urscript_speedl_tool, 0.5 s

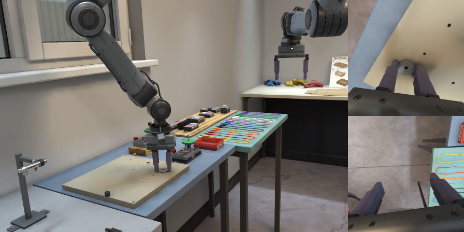R 453 140 1260, 0 100 0, -92 0 40, 94. L -61 409 1043, 1 100 0, -99 1 12, 34. Base. Camera 1239, -1 21 98, 100 6 0

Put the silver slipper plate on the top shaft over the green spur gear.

speedl(in_tool([0.000, 0.000, 0.000, 0.00, 0.00, 0.00]), a=5) # right
rq_move(0) # right
speedl(in_tool([-0.056, -0.022, -0.053, 0.00, 0.00, 0.00]), a=5) # left
rq_move(254) # left
set_base([0.000, 0.000, 0.000])
